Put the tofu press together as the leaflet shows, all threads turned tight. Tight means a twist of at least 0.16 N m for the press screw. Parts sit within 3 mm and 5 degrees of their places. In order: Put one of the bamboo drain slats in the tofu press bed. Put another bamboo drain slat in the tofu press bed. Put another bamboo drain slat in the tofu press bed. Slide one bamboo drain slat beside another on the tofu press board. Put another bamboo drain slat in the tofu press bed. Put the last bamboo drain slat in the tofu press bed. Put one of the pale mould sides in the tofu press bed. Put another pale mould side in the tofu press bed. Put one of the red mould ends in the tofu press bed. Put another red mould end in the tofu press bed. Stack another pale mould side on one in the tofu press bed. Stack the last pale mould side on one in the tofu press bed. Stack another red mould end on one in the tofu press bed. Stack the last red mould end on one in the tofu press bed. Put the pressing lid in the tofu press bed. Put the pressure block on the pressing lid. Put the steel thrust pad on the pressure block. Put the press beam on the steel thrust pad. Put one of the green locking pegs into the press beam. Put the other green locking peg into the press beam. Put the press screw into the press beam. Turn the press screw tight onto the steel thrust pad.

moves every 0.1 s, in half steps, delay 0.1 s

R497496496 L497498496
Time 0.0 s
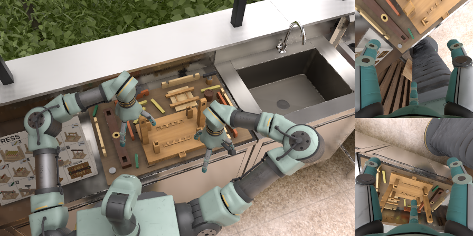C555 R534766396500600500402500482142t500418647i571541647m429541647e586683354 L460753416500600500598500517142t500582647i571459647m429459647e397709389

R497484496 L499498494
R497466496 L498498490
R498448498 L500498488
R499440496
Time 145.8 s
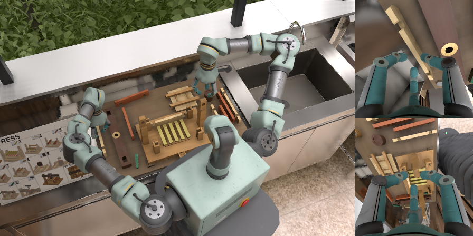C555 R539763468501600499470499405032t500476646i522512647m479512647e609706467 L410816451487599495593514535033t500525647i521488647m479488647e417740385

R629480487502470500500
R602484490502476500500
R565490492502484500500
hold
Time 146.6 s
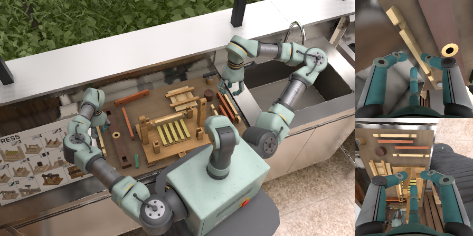C555 R558760466500600500485500401032t500476646i522512647m479512647e627713459 L409817451487599495593514534033t500525647i521488647m479488647e417741385

R501498496
hold
R499498496
R497498495
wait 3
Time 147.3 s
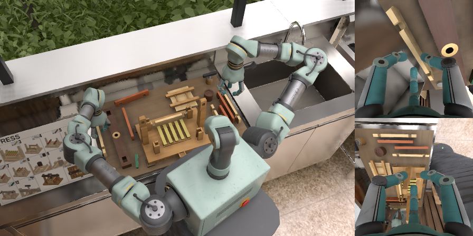C555 R558760466500600500485500401032t500476646i522512647m479512647e627713459 L409816451486599495593514534033t500525647i521488647m479488647e417740385

hold
L502512492
L502528490500502498500t500495500i496502500m504502500
L502542490m505503500
L502544492t500495500i496502500
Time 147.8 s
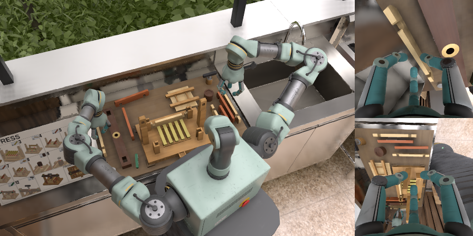C555 R558760466500600500485500401032t500476646i522512647m479512647e627713459 L410819451487599495593514534030t500523647i520488647m480488647e417741385

L501532494t500495500i496503500m505503500
Lt500495500i496503500m504503500
Lt500496500i496503500
Lt500497498i496502498m504503498
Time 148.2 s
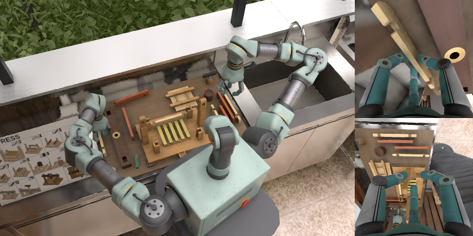C555 R558760466500600500485500401032t500476646i522512647m479512647e627713459 L410824450487599495593514534019t500517647i516491647m485491647e417745385

Lt500494497i493504496m508505496
Lt500493496i492505495m508505495
Lt500492496i493505496m508506495
Li496505498m505505497
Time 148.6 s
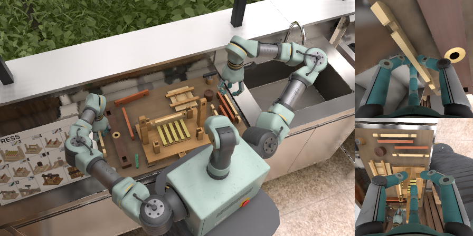C555 R558760466500600500485500401032t500476646i522512647m479512647e627713459 L410824450487599495593514534011t500516646i510492644m491493644e417745385

Lt500492497i496504498m505505497
Lm504505498
hold
hold
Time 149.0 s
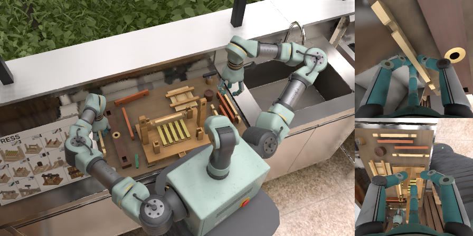C555 R558760466500600500485500401032t500476646i522512647m479512647e627713459 L410824450487599495593514534009t500516647i508493644m493493644e417745385

L499496496
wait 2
L501476496
L505456493500498500500
L524436470502486500500
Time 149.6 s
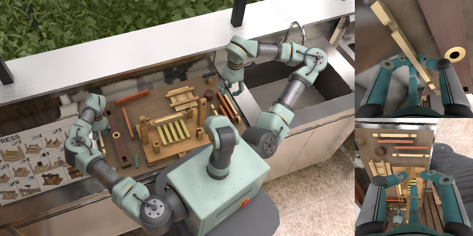C555 R558760466500600500485500401032t500476646i522512647m479512647e627713459 L410822450487599495593514534009t500516647i508493644m493493644e417744384

L548426442504474499500
L572424416507462497500
L587422401507454495500
L592422394507450495500
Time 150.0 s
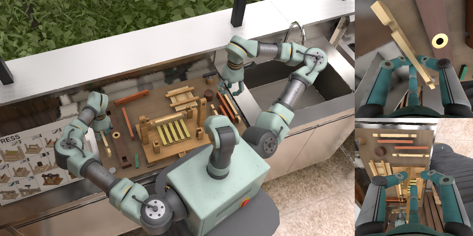C555 R558760466500600500485500401032t500476646i522512647m479512647e627713459 L419811441489599496587512548009t500516647i508493644m493493644e410736375

L595422392507448495500
L596424395505448495500
L600426399505446495500
L602432408505446495500
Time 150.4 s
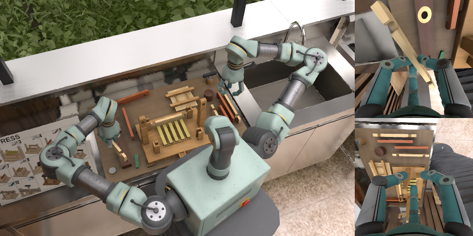C555 R558760466500600500485500401032t500476646i522512647m479512647e627713459 L433800425492600498571508570009t500516647i508493644m493493644e404730365

L605438421507446495500
L608446440507446495500e506502511
L610454459507446495500
L614466480507444495500
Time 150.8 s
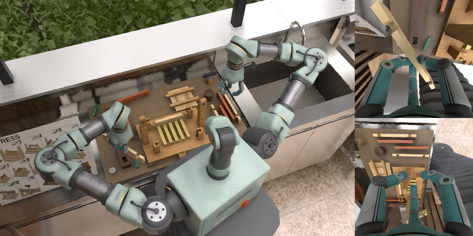C555 R558760466500600500485500401032t500476646i522512647m479512647e627713459 L448792415494600500551504586009t500516647i508493644m493493644e404729363

L617474497507444495500
L619484516507444495500
L622492530507444495500
L623500547507444495500
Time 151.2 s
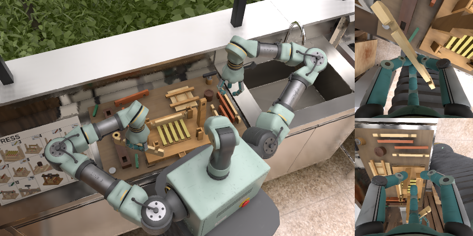C555 R558760466500600500485500401032t500476646i522512647m479512647e627713459 L468788416496600502520499598009t500516647i508493644m493493644e411732377

L625506560507446495500
L625510570507446495500
L626514574509446496500
L626516576509446496500
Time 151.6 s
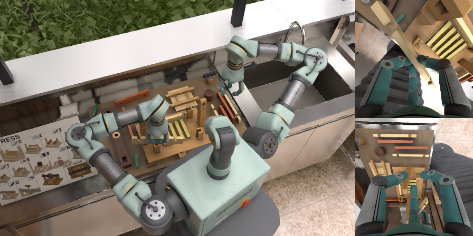C555 R558760466500600500485500401032t500476646i522512647m479512647e627713459 L487790427497600505492495600009t500516647i508493644m493493644e426736394

L620520571509448496500e612538581
L593530553507460497500e592542561
L562540535505474497500
L529534516504486499500
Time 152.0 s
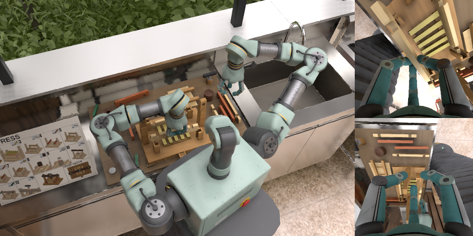C555 R558760466500600500485500401032t500476646i522512647m479512647e627713459 L503794436497600507469492595009t500516647i508493644m493493644e441741405

hold
L502506498
hold
hold
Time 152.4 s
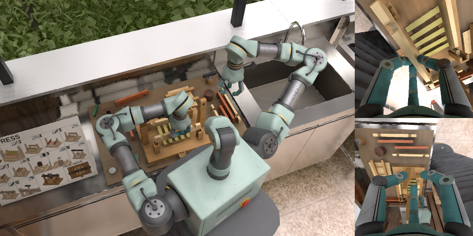C555 R558760466500600500485500401032t500476646i522512647m479512647e627713459 L504797437497600508466491593009t500516647i508493644m493493644e442744405

hold
hold
hold
hold
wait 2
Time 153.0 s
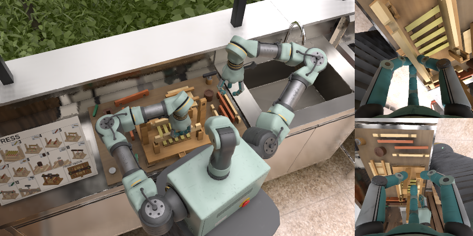C555 R558760466500600500485500401032t500476646i522512647m479512647e627713459 L505797437497600508466491594009t500516647i508493644m493493644e442744405

L498498498
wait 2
L501506496
L501516494500500498500
L501522494
L501526496
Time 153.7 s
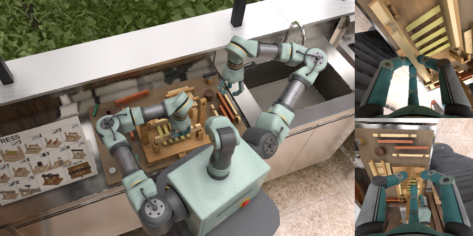C555 R558760466500600500485500401032t500476646i522512647m479512647e627713459 L505799437498600508466491594009t500516647i508493644m493493644e442746405

L500530498
L500538498
L501544496
L499548496
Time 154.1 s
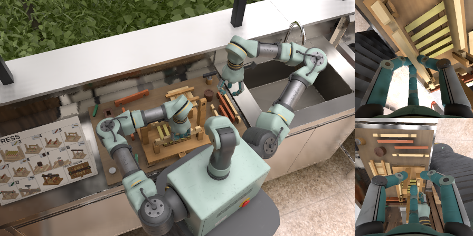C555 R558760466500600500485500401032t500476646i522512647m479512647e627713459 L505805437498600508466491594009t500516647i508493644m493493644e442750405

L499552496
L498552498500500500500
L498552498
L498548498
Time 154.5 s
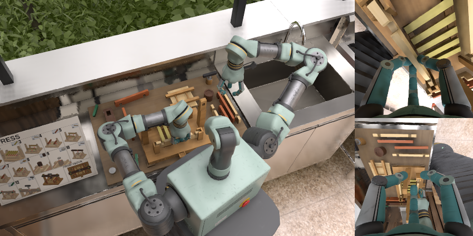C555 R558760466500600500485500401032t500476646i522512647m479512647e627713459 L505813437498600508466492594009t500516647i507493643m493493644e442755404

L498534498t500493497i499503499m502504498
hold
hold
hold
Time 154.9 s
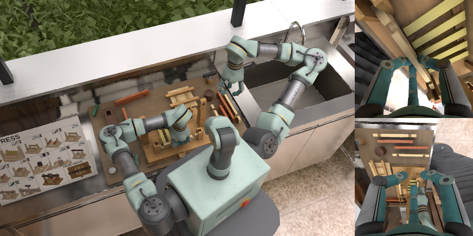C555 R558760466500600500485500401032t500476646i522512647m479512647e627713459 L505817437498600508466491594008t500516647i507493644m493493644e442758403

hold
hold
hold
L498498498
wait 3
R504498501502506502500t500493500i505503500m494504500
R509504504501514504500t500496500i503502500m496502500 Lt500498498i504501500m496501500
R518526510502528509500t500488500i509506500m490506500 Lt500504499i510497502m490497502
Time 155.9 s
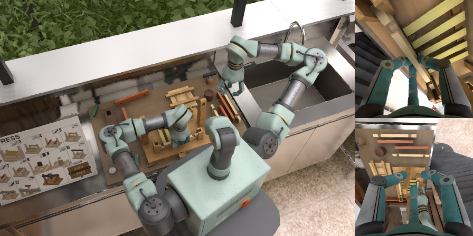C555 R558760467499600501483500401040t500472646i524514647m476514647e627714459 L505817437498600508466492594009t500516646i508492643m493492644e442758403

R526554515504538513500t500497500i503502500m497502500 Lt500507500i513496503m487496503
R531578518507546516500t500490500i509505500m491505500 Lt500507501i512496503m487496503
R533588521507548518500t500497500i503502500m497502500 L500494498i507497502
R533592521507550518500t500489500i510506500m490505500 L501486496i502499500m497499500
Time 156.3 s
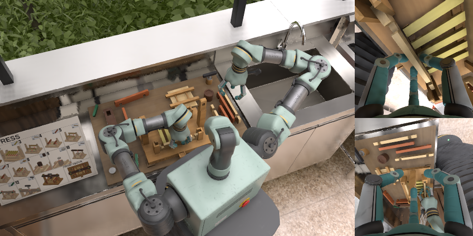C555 R562770470492600504462501407057t500463647i531518647m469518647e635724456 L505818437498600508466492594031t500524647i520488647m479489647e442758403

R533592521507550518500t500497500i503502500m497502500 L501476496
R533592521507550518500t500490500i509505500m491505500 L501462496
R533592521507550518500t500491500i508505500m492505500 L495452493
R533592521507550518500 L473442474498500500500
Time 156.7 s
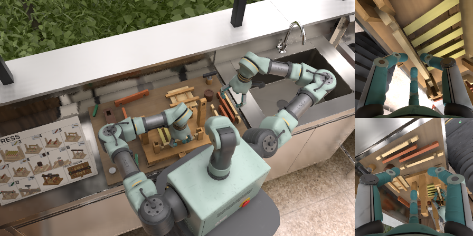C555 R566783473485598509442499419071t500456647i537522647m463521647e641734451 L505814437498600508466491594032t500524647i520488646m479488646e442757403

R533592521507552518500 L445436450t500499500i500500501
R533592521509552518500 L416432430
R531592518509550518500 L401434415498500500500
R531592518509550518500e530530451 L394434410496500499500
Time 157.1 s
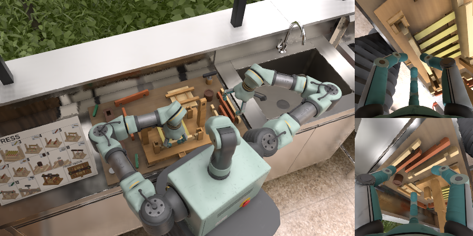C555 R572799478479596519420494440084t500450647i543525647m457525647e649746441 L495804429498600508466492594031t500523647i521488647m479488646e431749398

R531590518507548518500e524514460 L394436408
R529578516505542515500e518500471 L394434409496500499500
R524560513504534511500e511494484 L394434409496500499500
R515536507 L392434409
